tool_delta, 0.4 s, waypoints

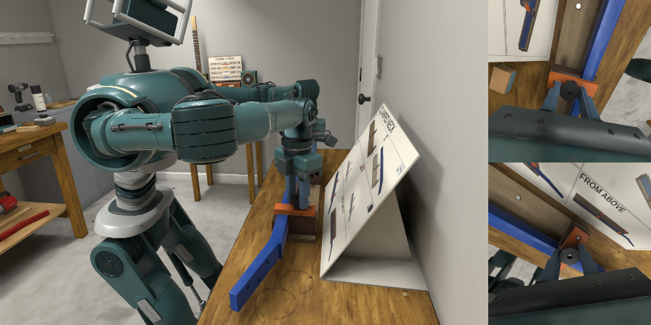R 100 365 703, -1 100 0, 53 1 -85, 33. L 168 366 981, -1 100 0, -98 0 21, 34. Base. Camera 1338, -2 35 94, 100 7 0

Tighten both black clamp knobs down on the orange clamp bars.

R500500500500501603467 L500499500501500602466 B500500500
